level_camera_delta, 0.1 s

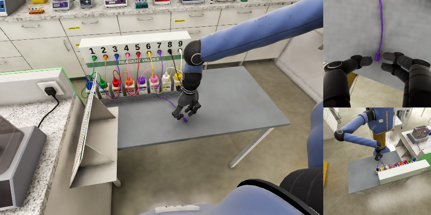R 124 662 499, 0 100 -1, 85 0 53, 21, tips 0 -22 159, 15 21 160, -15 21 160. Base. Camera 1507, 0 77 64, 100 0 0

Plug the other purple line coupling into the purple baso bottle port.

R500510501500500500501t500499500i500500500m500500500 B500500500
